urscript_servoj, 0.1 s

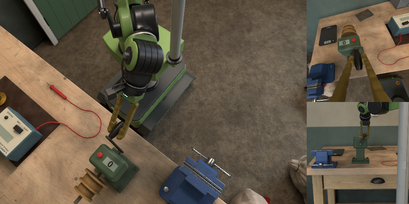R joints -50 -8 102 -31 66 56, 515 369 1060, 61 2 -79, 1 -100 -1, 20. Torso joints 40. Camera 595 602 1751, -30 -27 -92, -63 78 -3
servoj([-0.8656, -0.1453, 1.7780, -0.5337, 1.1434, 0.9796])
rq_move(202)
set_torso([0.040])

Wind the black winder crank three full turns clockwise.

servoj([-0.8219, -0.1752, 1.8465, -0.5239, 1.1291, 0.9337])
rq_move(255)
